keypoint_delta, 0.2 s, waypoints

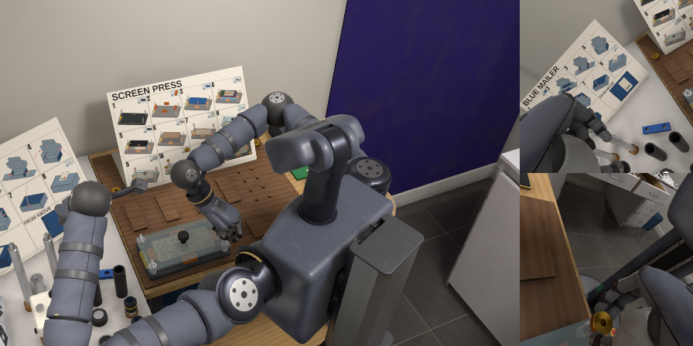R -1 1220 1058, 1 100 2, 94 0 -33, 20, tips 16 29 124, 24 64 125, 5 64 125, -10 42 56, -22 42 51. L -286 990 846, 0 100 0, 54 0 -84, 14, tips 15 -27 124, 15 -67 125, 6 -43 74, -10 -40 66, -21 -39 60. Base. Camera 1311, 5 68 73, 100 -7 0

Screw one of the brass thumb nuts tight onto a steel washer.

R500507499513500497486500507t501515496i498492498m500493498r500500500l500500500 L500500500t500500500i500500500m500500500l501500500 B500500500
